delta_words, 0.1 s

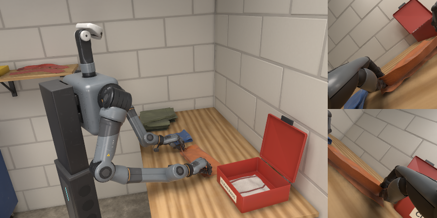R 169 815 1128, 51 79 34, 66 -61 43, 0, tips 13 44 122, 24 48 124, 6 51 126, -13 47 121. L 61 815 1370, 59 80 13, -78 60 -18, 0, tips 13 -43 123, 24 -49 124, 6 -51 126, -13 -48 121. Base. Camera 844, -2 37 93, 100 6 0

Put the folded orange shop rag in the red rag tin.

R left 1 down 3 near 1 tipaway 0t510535479i498477487m500484491r500501500 L left 1 down 4 near 1 tipright 1t510461477i498521489m500516491r500500500 B500500500
